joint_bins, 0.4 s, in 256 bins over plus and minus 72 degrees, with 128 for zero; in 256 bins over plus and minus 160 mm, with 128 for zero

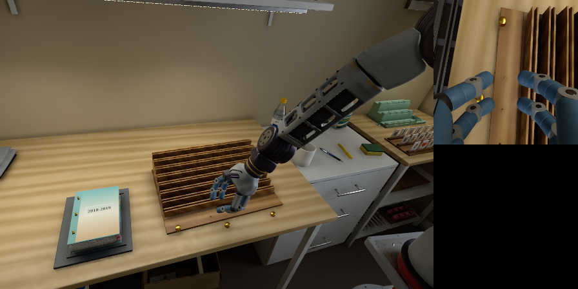R joints 34 31 120 71 14 -32, 799 -274 882, 47 -4 -88, 29 -94 20, 28, tips 19 -22 147, 18 22 147, -18 22 147, -18 -22 147. Torso joints 387. Base. Camera 950 209 1458, -19 -79 -58, -98 16 10

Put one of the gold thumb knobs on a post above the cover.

133 123 136 69 132 216 57 128 128 128 128 128 128 128 128 128 128 128 128 128 128 128 128
